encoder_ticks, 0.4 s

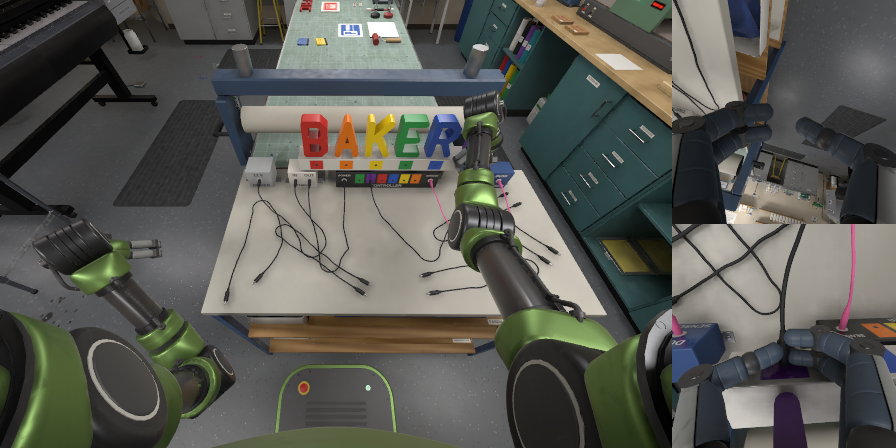R joints 14 54 55 -34 -93 -114, 738 -435 105, 3 6 -100, -8 100 6, 2, tips 0 -10 126, 12 9 130, -12 10 132. L joints 43 7 134 -11 -104 -120, 425 487 116, 48 -12 -87, -10 98 -19, 21, tips 0 20 130, 12 -18 131, -12 -18 131. Torso joints 528. Base. Head 0 55. Camera 107 0 702, 57 0 -82, 0 -100 0
2204,2661,2674,1660,988,748,2,0,-10,126,12,9,130,-12,10,132,2535,2129,3571,1922,868,677,21,0,20,130,12,-18,131,-12,-18,131,528,0,0,2048,2047,2674

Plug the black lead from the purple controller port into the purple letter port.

2205,2656,2683,1661,983,744,12,0,-15,126,12,13,130,-12,15,131,2537,2128,3573,1923,867,677,21,0,20,130,12,-18,131,-12,-19,131,527,0,0,2047,2048,2674
